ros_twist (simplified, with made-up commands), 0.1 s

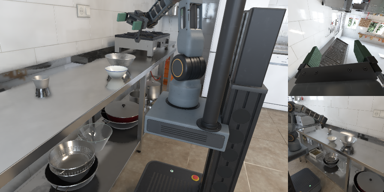R 386 -84 1006, 33 94 -7, -91 29 -30, 94. Camera -9 816 1031, 28 -88 -39, -94 -32 6

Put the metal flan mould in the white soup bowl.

twist: {linear: {x: 0.000, y: -0.001, z: 0.000}, angular: {x: 0.00, y: 0.00, z: 0.00}}
gripper: {position: 0.094}
